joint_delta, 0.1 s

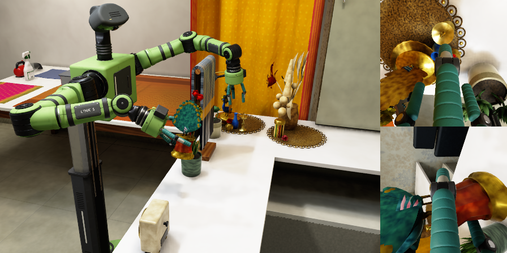R joints 99 95 -92 126 63 -39 85, 525 -357 220, 87 17 -46, -23 -69 -68, 66. L joints 114 34 -113 76 102 -87 63, 575 244 161, 9 14 -99, 42 -90 -9, 60. Torso joints 888. Camera 813 -1314 694, -26 88 -39, 96 28 0

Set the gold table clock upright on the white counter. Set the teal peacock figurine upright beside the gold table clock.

R457443461428264529738490 L486506497507486519505500
